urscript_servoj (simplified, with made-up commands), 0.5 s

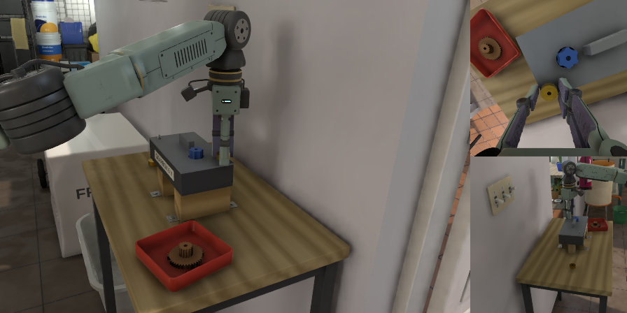R joints 65 105 -80 73 -78 103 -132, 752 -269 919, 0 0 -100, 60 80 0, 35. Torso joints 555. Camera 263 -825 1214, 63 67 -38, 74 -67 3
servoj([1.1338, 1.8371, -1.4046, 1.2676, -1.3582, 1.8051, -2.3115])
rq_move(180)
set_torso([0.555])

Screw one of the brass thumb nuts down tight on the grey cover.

servoj([1.1344, 1.8410, -1.4088, 1.2695, -1.3521, 1.7996, -2.1819])
rq_move(216)
